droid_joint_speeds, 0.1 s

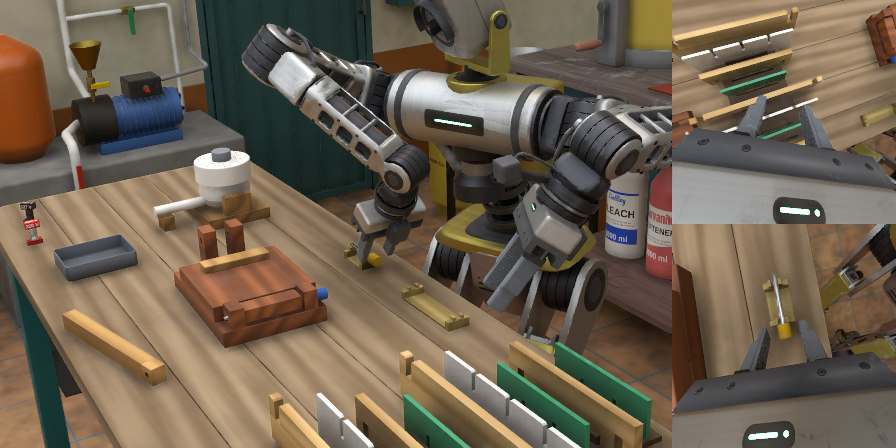R joints 119 1 -118 115 -54 83 26, 249 -70 878, -20 -49 -85, -93 37 0, 42. L joints 120 59 -111 66 -53 76 -47, 557 362 1045, 35 -45 -82, -80 -60 -1, 48. Torso joints 327. Base. Camera 1478 932 1572, -69 -62 -37, -64 76 -6

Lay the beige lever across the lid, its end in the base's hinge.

[-0.10, -0.07, -0.09, -0.02, -0.09, -0.10, 0.05, 0.62, 0.00, 0.01, 0.00, 0.01, 0.00, 0.00, 0.00, 0.56, 0.000, 0.000, 0.000, 0.00]
